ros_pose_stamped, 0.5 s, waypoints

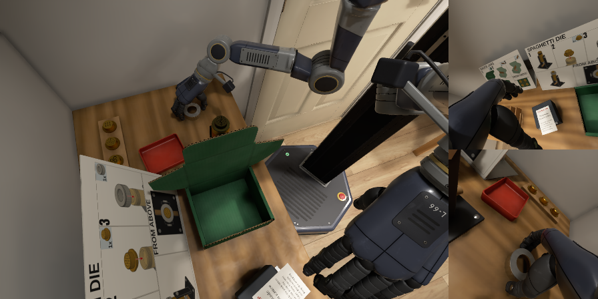R 341 -478 17, 0 0 -100, 95 -31 0, 65, tips 19 6 125, 24 87 125, 6 87 126, -10 42 58, -22 41 53. L 503 3 387, 0 0 -100, -100 0 0, 96, tips 15 12 123, 21 -106 124, 4 -106 125, -13 -107 122, -28 -104 102. Base. Camera 641 -93 716, -35 -27 -90, -68 74 4
right_pose: {position: {x: 0.3413, y: -0.4780, z: 0.0168}, orientation: {x: -0.809, y: -0.588, z: 0.001, w: 0.001}}
right_gripper: {position: 0.0655}
right_thumb: {thumb_x: 0.0191, thumb_y: 0.0063, thumb_z: 0.1249}
right_index: {index_x: 0.0236, index_y: 0.0867, index_z: 0.1255}
right_middle: {middle_x: 0.0059, middle_y: 0.0869, middle_z: 0.1256}
right_ring: {ring_x: -0.0100, ring_y: 0.0422, ring_z: 0.0576}
right_little: {little_x: -0.0219, little_y: 0.0405, little_z: 0.0528}
left_pose: {position: {x: 0.5035, y: 0.0034, z: 0.3871}, orientation: {x: -0.707, y: 0.707, z: 0.002, w: 0.000}}
left_gripper: {position: 0.0960}
left_thumb: {thumb_x: 0.0151, thumb_y: 0.0120, thumb_z: 0.1231}
left_index: {index_x: 0.0211, index_y: -0.1057, index_z: 0.1242}
left_middle: {middle_x: 0.0040, middle_y: -0.1062, middle_z: 0.1253}
left_ring: {ring_x: -0.0125, ring_y: -0.1069, ring_z: 0.1215}
left_little: {little_x: -0.0281, little_y: -0.1044, little_z: 0.1022}
base: {forward: 0.0000, left: 0.0000, turn_left: 0.000}

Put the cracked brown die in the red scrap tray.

right_pose: {position: {x: 0.3430, y: -0.4737, z: 0.0454}, orientation: {x: -0.809, y: -0.588, z: 0.001, w: 0.001}}
right_gripper: {position: 0.0532}
right_thumb: {thumb_x: 0.0149, thumb_y: 0.0136, thumb_z: 0.1248}
right_index: {index_x: 0.0236, index_y: 0.0773, index_z: 0.1254}
right_middle: {middle_x: 0.0059, middle_y: 0.0778, middle_z: 0.1256}
right_ring: {ring_x: -0.0099, ring_y: 0.0401, ring_z: 0.0660}
right_little: {little_x: -0.0213, little_y: 0.0393, little_z: 0.0596}
left_pose: {position: {x: 0.5032, y: 0.0036, z: 0.3873}, orientation: {x: -0.707, y: 0.707, z: 0.002, w: 0.000}}
base: {forward: -0.0001, left: 0.0000, turn_left: 0.000}
